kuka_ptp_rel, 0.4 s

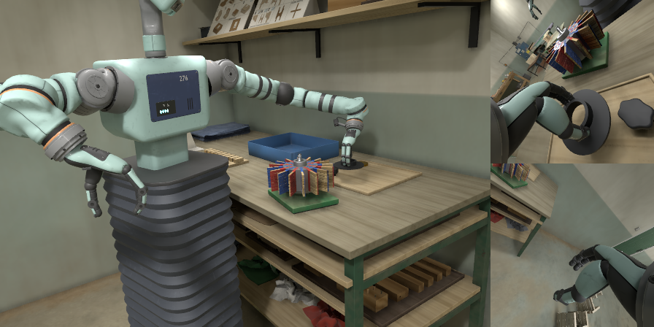R joints 20 89 -14 98 131 -71 -17, 440 -419 1069, 0 0 -100, 71 70 0, 52, tips 13 7 105, 17 72 105, 4 72 105. L joints 9 72 -12 68 142 -96 -68, 359 525 898, 0 0 -100, -27 96 0, 49, tips 13 -8 105, 18 -69 105, 4 -69 105. Torso joints 318. Base. Camera 993 -697 1286, -66 70 -27, 74 66 -8

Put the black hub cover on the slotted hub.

R: PTP_REL {A1 0.13, A2 -0.04, A3 -0.07, A4 -0.04, A5 -0.01, A6 -0.08, A7 0.06}
R: GRIP(52.7)
L: PTP_REL {A1 -6.70, A2 9.43, A3 4.18, A4 17.40, A5 4.50, A6 4.82, A7 7.26}
L: GRIP(34.3)
L: SET_thumb({thumb_x 1.0, thumb_y -0.1, thumb_z -0.9})
